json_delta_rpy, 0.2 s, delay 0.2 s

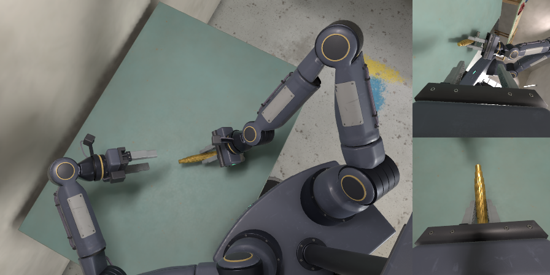R 384 63 39, 27 61 -74, 91 -40 0, 22. L 449 210 179, -37 -81 -45, 1 -48 87, 70. Base. Camera 216 189 1212, 18 -14 -97, -61 -79 0

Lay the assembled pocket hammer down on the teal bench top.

{"right": {"position": {"x": 0.6, "y": 0.9, "z": -8.3}, "rotation": {"roll": -4.0, "pitch": 1.7, "yaw": -0.1}, "grip": 0.00}}
